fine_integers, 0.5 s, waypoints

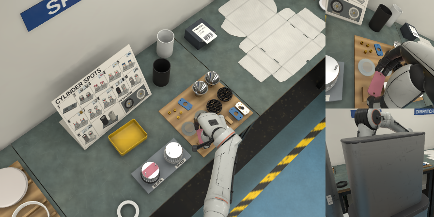R 379 -487 95, 1 0 -100, 80 -60 0, 66, tips 21 23 177, 34 110 178, 9 110 178, -15 61 80, -31 59 72. Base. Camera 156 124 1566, 27 -36 -89, -75 -66 4
37873,-48660,9453,-28089,-14042,-100,6574,2120,2274,17651,3379,10959,17789,898,10996,17792,-1452,6094,7968,-3122,5935,7226,0,0,0

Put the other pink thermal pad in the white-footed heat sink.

40807,-41526,12758,-30904,-5545,-108,5099,2226,3219,17565,3360,10414,17789,900,10547,17721,-1485,6139,7936,-3046,5885,7275,-5,-6,0
